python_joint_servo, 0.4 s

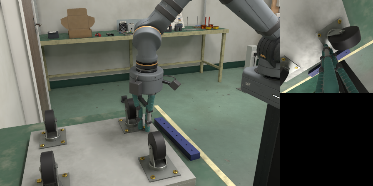R joints -43 60 38 103 -20 44 -34, 540 -32 826, 1 -10 -100, 22 -97 10, 14. Torso joints 695. Base. Camera 754 651 1215, -26 -90 -36, -96 29 -2
arm.servo_j([-0.750, 1.044, 0.661, 1.794, -0.347, 0.764, -0.593])
arm.gripper.move(0.014)
torso.move(0.695)
base.move(0.000, 0.000, 0.000)

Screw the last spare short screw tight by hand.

arm.servo_j([-0.784, 1.079, 0.724, 1.654, -0.376, 0.912, -0.047])
arm.gripper.move(0.000)
